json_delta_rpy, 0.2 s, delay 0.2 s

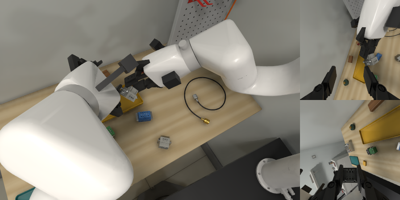R 474 63 272, 18 79 -59, -25 -54 -80, 31. L 463 151 357, 61 -48 -63, -79 -35 -50, 63. Camera 208 206 764, 37 -28 -89, -42 -90 11

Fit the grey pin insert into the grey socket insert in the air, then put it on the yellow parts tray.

{"right": {"position": {"x": 10.4, "y": -4.0, "z": 14.7}, "rotation": {"roll": 1.9, "pitch": 6.1, "yaw": -4.8}, "grip": 0.18}, "left": {"position": {"x": 0.9, "y": -4.5, "z": 0.2}, "rotation": {"roll": 0.0, "pitch": -2.6, "yaw": -2.1}}}
